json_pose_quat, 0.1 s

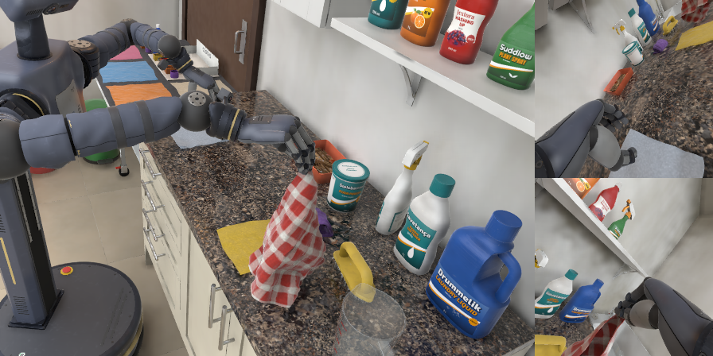R 714 -376 1083, 67 -9 -73, 73 -10 68, 0, tips 14 48 124, 23 49 125, 4 51 127, -13 46 122, -27 49 110. L 449 268 857, 14 -3 -99, -97 21 -14, 44, tips 15 -18 124, 21 -76 125, 4 -76 125, -13 -76 121, -28 -79 109. Base. Camera 600 -1069 1509, 6 83 -56, 99 1 12
{"right": {"position": [0.714, -0.376, 1.083], "rotation": [0.275, 0.701, 0.613, 0.239], "gripper": 0.000, "thumb": [0.014, 0.048, 0.124], "index": [0.023, 0.049, 0.125], "middle": [0.004, 0.051, 0.127], "ring": [-0.013, 0.046, 0.122], "little": [-0.027, 0.049, 0.110]}, "left": {"position": [0.449, 0.268, 0.857], "rotation": [0.045, -0.626, 0.777, -0.054], "gripper": 0.044, "thumb": [0.015, -0.018, 0.124], "index": [0.021, -0.076, 0.125], "middle": [0.004, -0.076, 0.125], "ring": [-0.013, -0.076, 0.121], "little": [-0.028, -0.079, 0.109]}, "base": [0.000, 0.000, 0.000]}

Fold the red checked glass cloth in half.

{"right": {"position": [0.712, -0.373, 1.102], "rotation": [0.277, 0.706, 0.607, 0.236], "thumb": [0.020, 0.081, 0.106], "index": [0.018, 0.029, 0.115], "middle": [0.005, 0.036, 0.119], "little": [-0.028, 0.050, 0.110]}, "left": {"index": [0.021, -0.077, 0.125], "middle": [0.005, -0.076, 0.125]}}
